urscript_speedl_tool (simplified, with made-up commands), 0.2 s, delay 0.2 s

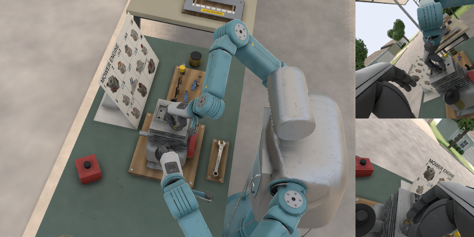R 93 1147 798, -1 100 0, -77 -1 64, 12, tips 16 33 124, 21 59 125, 4 61 126. L 63 1041 565, -8 94 33, 22 34 -91, 82, tips 15 2 125, 21 -96 126, 4 -96 125. Base. Camera 2169, 7 81 58, 100 -9 0

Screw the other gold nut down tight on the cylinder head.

right: speedl(in_tool([0.000, -0.004, 0.000, 0.00, -0.01, -2.15]), a=5)
right: rq_move(222)
right: set_thumb([0.000, 0.000, 0.000])
right: set_index([0.000, 0.000, 0.000])
right: set_middle([0.000, 0.000, 0.000])
left: speedl(in_tool([0.000, 0.000, 0.000, 0.00, 0.00, 0.00]), a=5)
left: rq_move(36)
left: set_thumb([0.000, 0.000, 0.000])
left: set_index([0.000, 0.000, 0.000])
left: set_middle([0.000, 0.000, 0.000])
set_base([0.000, 0.000, 0.00])
